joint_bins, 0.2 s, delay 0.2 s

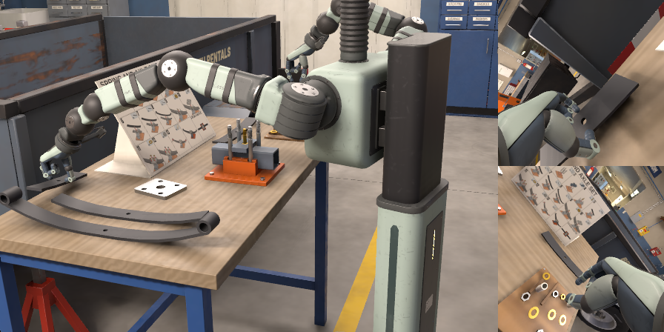R joints 169 78 38 113 73 -12 -69, 440 -372 992, 0 1 -100, 96 26 0, 10, tips 12 23 105, 12 56 106, 6 36 62, -9 34 55. L joints 109 9 -23 52 -15 -18 16, 703 381 833, 2 1 -100, -96 -27 -2, 24, tips 14 -16 92, 13 -66 92, 5 -38 53, -8 -36 47. Torso joints 634. Base. Camera -574 1266 1388, 56 -76 -34, -81 -59 -3

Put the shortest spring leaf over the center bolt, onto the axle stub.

128 128 128 128 128 128 128 34 128 128 128 128 128 128 128 128 128 128 128 128 133 127 127 131 127 127 128 27 128 128 128 128 128 128 128 128 128 128 128 128 128 128 128 128
